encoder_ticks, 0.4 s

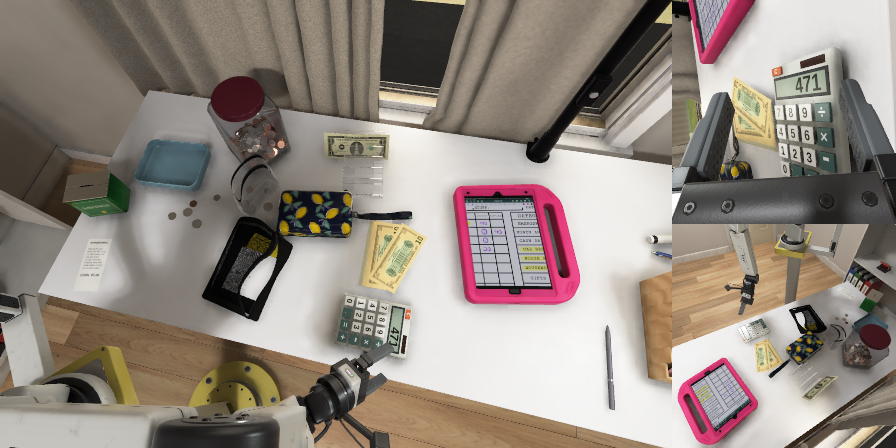R joints 32 63 124 -27 -67 -122, 515 -155 90, 87 -4 -49, -45 -46 -77, 68. Camera 471 -151 783, 16 37 -92, 85 -53 -6
2407,2767,3456,1737,1288,658,68

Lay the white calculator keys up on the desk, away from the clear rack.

2399,2648,3547,1772,1356,615,68
